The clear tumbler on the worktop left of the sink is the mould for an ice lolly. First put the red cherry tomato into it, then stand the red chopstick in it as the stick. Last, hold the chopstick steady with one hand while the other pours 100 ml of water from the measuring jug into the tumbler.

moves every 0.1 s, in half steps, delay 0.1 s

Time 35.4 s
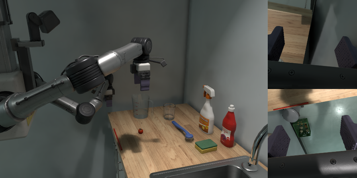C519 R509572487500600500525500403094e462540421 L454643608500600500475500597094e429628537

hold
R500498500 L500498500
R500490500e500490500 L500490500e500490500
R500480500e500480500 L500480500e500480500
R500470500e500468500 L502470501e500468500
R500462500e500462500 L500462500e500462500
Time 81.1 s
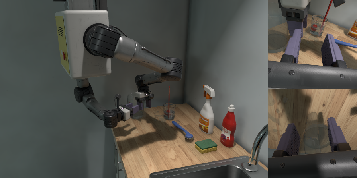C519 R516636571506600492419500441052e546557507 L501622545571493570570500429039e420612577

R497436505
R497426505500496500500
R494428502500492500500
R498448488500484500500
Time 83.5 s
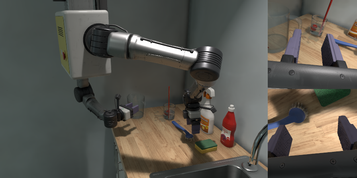C519 R579637498508600501509500400085e564537438 L501622545571493570570500429039e420612577

R544516456500468500500
R529512472500472500500e492514481
R517508483500476500500e491514479
R508504491498484501500e495510491
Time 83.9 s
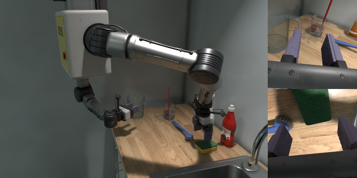C519 R586639492508600503527501404085e563538434 L501623545571493570570500429039e420612577

hold
hold
hold
hold
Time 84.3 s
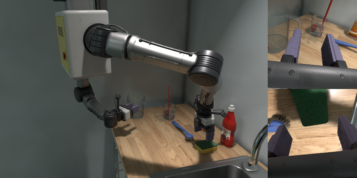C519 R587640491507600502532500405085e562539433 L501622545571493570570500429039e420612577

R500538500
R502574499
R499582498500498500500
R500564500
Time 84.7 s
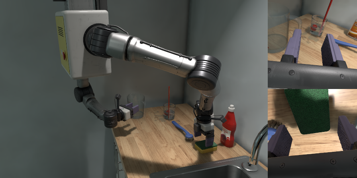C519 R587651491507600502532500405085e561547437 L501623545571493570570500429039e420612577

R502546499
R500532500
R500516497
hold
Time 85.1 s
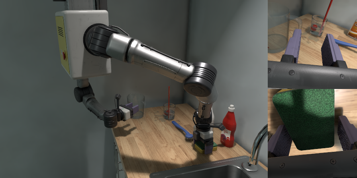C519 R587658491507600503532500405085e560552440 L501622545571493570570500429039e420612577

R500500500
hold
R498500501500500500496
R500500500
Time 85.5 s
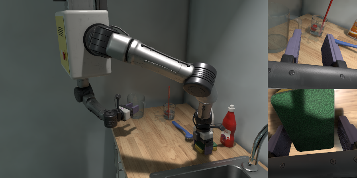C519 R587658491507600503532500405085e560552440 L501622545571493570570500429039e420612577

hold
hold
R500500500500500500496
hold
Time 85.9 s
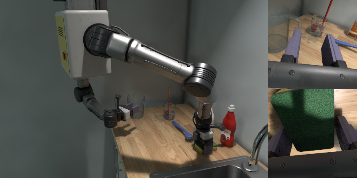C519 R587658491507600503532500405077e560552440 L501622545571493570570500429039e420612577

R500500500500500500496
hold
R500500500500500500496
hold
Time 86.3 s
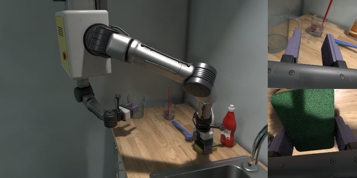C519 R587658491507600503532500405069e560552440 L501622545571493570570500429039e420612577

R500500500500500500496
hold
R500500500500500500496
hold
